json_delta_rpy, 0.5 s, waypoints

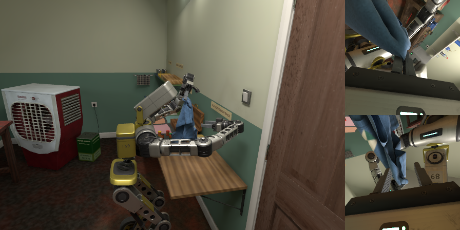R 426 -62 1112, -75 65 -11, -65 -76 0, 54. L 320 57 1247, -32 -76 -57, 18 -64 75, 4. Base. Camera -29 -1246 1570, 19 93 -31, 98 -19 3

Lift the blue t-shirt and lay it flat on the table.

{"right": {"position": {"x": -3.7, "y": 9.1, "z": 1.7}, "rotation": {"roll": 0.3, "pitch": 0.2, "yaw": 3.4}}, "left": {"position": {"x": -7.6, "y": 0.3, "z": -0.3}, "rotation": {"roll": 0.2, "pitch": 0.2, "yaw": -2.1}, "grip": 0.00}}
